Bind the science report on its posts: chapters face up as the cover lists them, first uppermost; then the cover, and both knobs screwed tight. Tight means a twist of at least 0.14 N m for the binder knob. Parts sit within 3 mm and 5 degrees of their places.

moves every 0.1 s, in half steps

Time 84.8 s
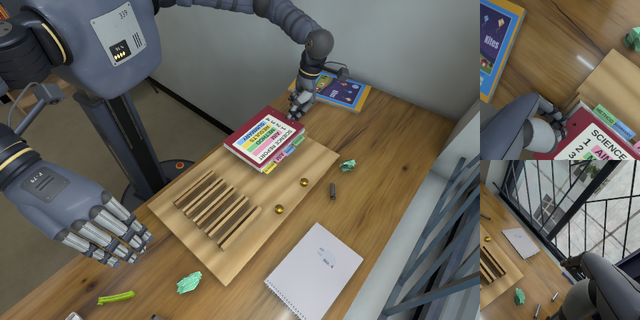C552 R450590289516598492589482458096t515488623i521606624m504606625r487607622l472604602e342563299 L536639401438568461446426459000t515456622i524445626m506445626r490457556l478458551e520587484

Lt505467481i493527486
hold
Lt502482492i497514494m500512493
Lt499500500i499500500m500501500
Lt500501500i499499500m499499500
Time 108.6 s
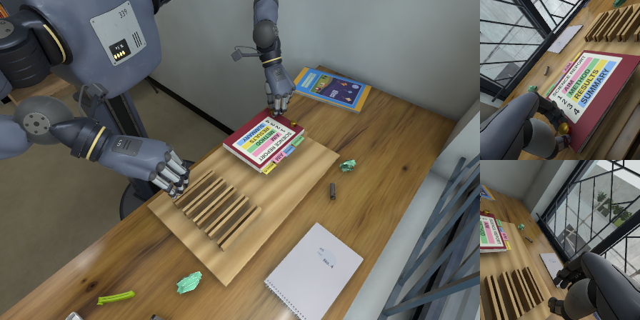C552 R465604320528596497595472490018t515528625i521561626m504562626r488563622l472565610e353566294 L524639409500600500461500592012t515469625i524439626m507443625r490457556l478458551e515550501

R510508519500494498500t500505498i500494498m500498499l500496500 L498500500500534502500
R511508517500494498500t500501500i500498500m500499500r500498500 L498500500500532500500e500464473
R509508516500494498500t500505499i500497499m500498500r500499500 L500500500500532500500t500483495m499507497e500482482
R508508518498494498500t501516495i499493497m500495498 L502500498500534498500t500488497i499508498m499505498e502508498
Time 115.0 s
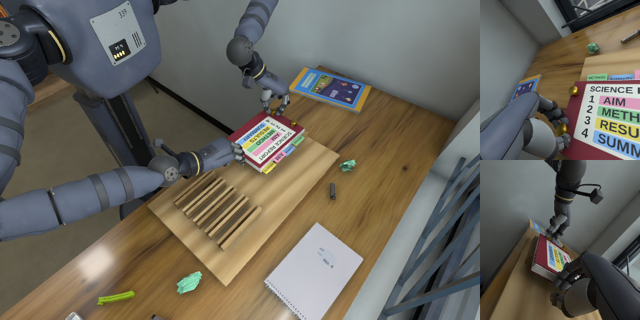C552 R490645365540587530569450552008t515535624i521558625m504559625r488559622l472561609e395589292 L524639409499600501400499510013t516468624i524441625m506440625r491460559l479461554e522566485

Re502500500 L500500502498612500500e471478606
L500500502500606502500t500487496i499506498m500505498r499499498l500499499
L498500502500598502500t500489497m500504498l500499499e474470562
L498500500498588502500t499491497i499505498
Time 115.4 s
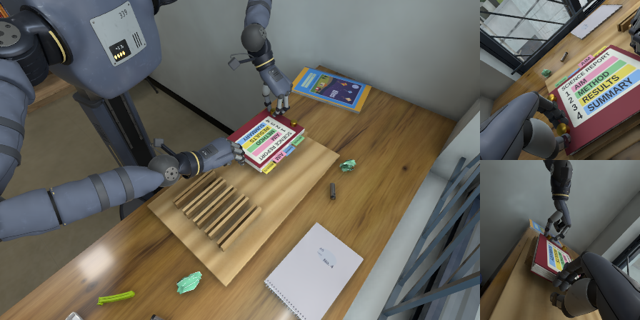C552 R490645365540587530569450552008t515535624i521558625m504559625r488559622l472561609e395589292 L524639409500600501436499577013t516468624i524441625m506439625r490459557l479459552e516561503

L500500500498570502500r500498499l500499499e491464514
L500500500498554502500
L500500500500548500500t500489497
L500500500500548500500t501486496i498507498m500506498
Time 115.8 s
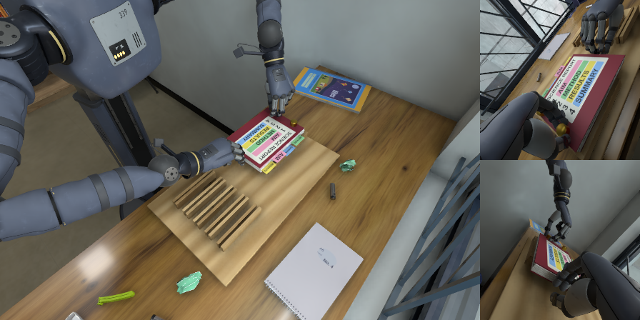C552 R490645365540587530569450552008t515535624i521558625m504559625r488559622l472561609e395589292 L524639409499600500475500597013t515468624i524441625m506439625r490458556l478458551e515554504

L502500500500548500500t501485496r500499500e502496490
L502500500500548500500e501530504
L500500500500550500500t500486496
L500500500500550500500t500487496i499506498m500505498
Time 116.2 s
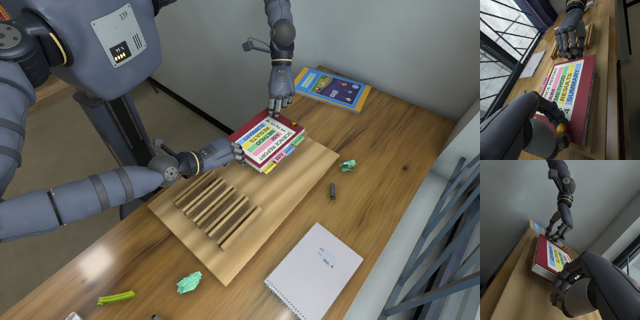C552 R490645365540587530569450552008t515535624i521558625m504559625r488559622l472561609e395590291 L524639409500600500511500599013t516468624i524441625m506439625r490457556l478458551e515557503

L500500500500556500500t499489496
L500500500500574500500t499491497i499505498m500504498
L498500500500592500500m500504499
L498500500500602500500e526520430
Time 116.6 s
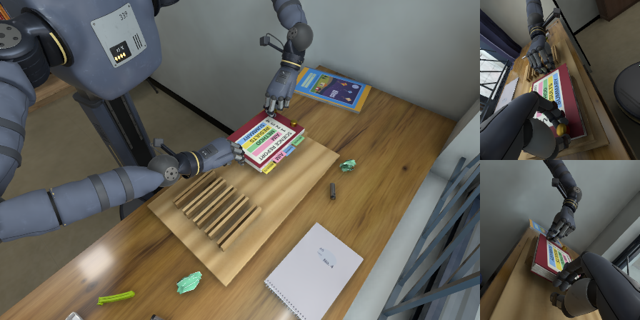C552 R490645365540587530569450552008t515535624i521558625m504559625r488559622l472561609e395590292 L524639409500600501559500581013t515468624i524441625m506439625r490457556l478458551e519564497

L500500500500608500500t500488496i499506498m500505498
L498500500500610500500t500487496e521504404
L498500500500610500500
L498498500500612500500t500486496m500505498e507498403
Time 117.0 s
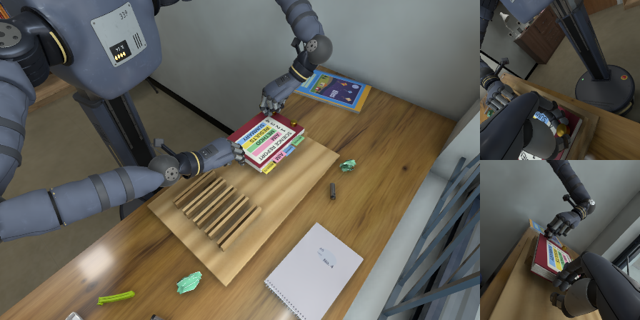C552 R490645365540587530569450552008t515535624i521558625m504558625r488559622l472561609e395589292 L524639409500600500599500514013t515468624i524441625m506440625r490457556l478458551e523566478

L500498500500612500500
L500500500500610498500m500506498e499490420
L500500500501604496500t500489497i499505498m500505498
L500498500501566496500t500496499i499502499m500502499
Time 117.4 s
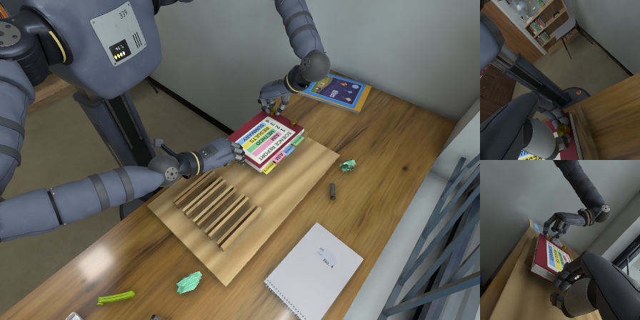C552 R490645365540587530569450552009t515535624i521558625m504559625r488559622l472561609e395589292 L524639409499600499579500439013t515468624i524441625m506439625r490457556l478458551e524565462

L500498500502514498500t500501500i500499500m500499500
L502500502500458498500t500502500i500498500m500498500
L502500502500416498500t500503500i500497500m500497500e506502548
L500500502500396500500t500503500i500497500m500497500
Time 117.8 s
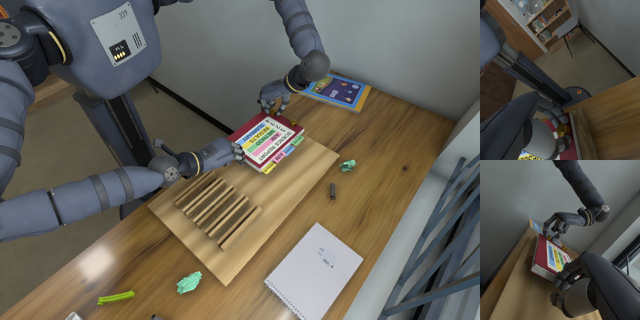C552 R490645365540587530569450552008t515535624i521558625m504558625r488559622l472561609e395589292 L524639409500600500590500457018t515471624i524438625m507437625r490457556l478458551e524566465

L500498502500390500500e500502584
L500500502500390500500t500501500i500497500m500498500r500500503l500501501
L502500502500392500500r500500504l501502505e492494594
L500502502500392500500m500499500r500501504l500501504
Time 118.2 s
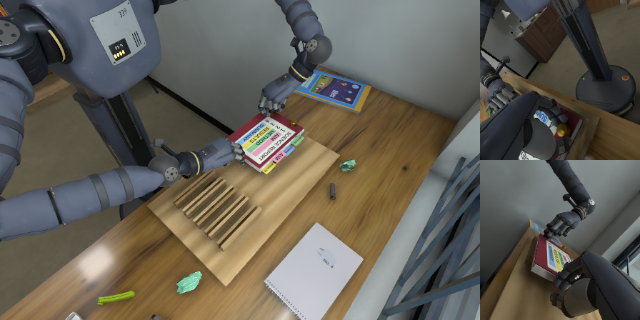C552 R490645365540587530569450552008t515535624i521558625m504558625r488559622l472561609e395589292 L524639409500600501593500536023t515473624i524434625m507434625r490457559l478460553e523566483

L500498500500392498500r500504505l500501503
L500498500498398498500r500503504l501502503e476482581
L500500502498404500500r500502503
L500500502498416500500r500500502l501501502e479470549
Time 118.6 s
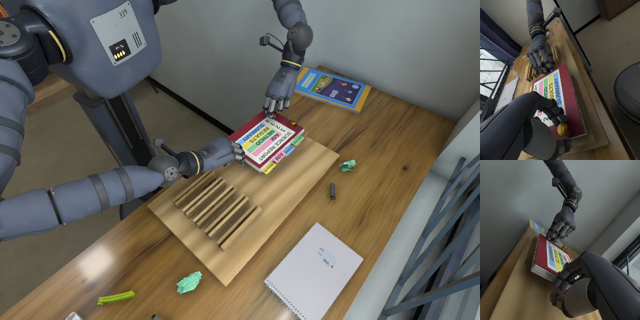C552 R490645365540587530569450552008t515535624i521558625m504558625r488559622l472561609e395589292 L524639409500600501543499590024t515473624i524434625m507434625r490461564l479462557e517563500

L498500500500432500500
L498498498500442500500r500499501l500499501
L500500500500446500500r500499501e495480511
L498502502500446500500l500499501e495506513
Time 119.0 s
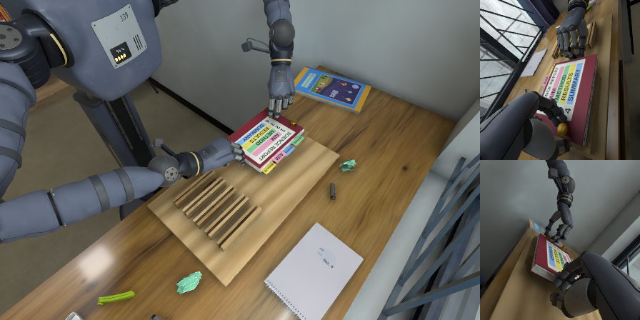C552 R490645365540587530569450552008t515535624i521558625m504559625r488559622l472561609e395589292 L524639409500600501499499600024t515473624i524434625m507434625r490460565l479461558e515557504

L498500502500444500500l500500501e494528519
L500502500500442500500
L504500499500442500500i499499500
L502500498500432500500
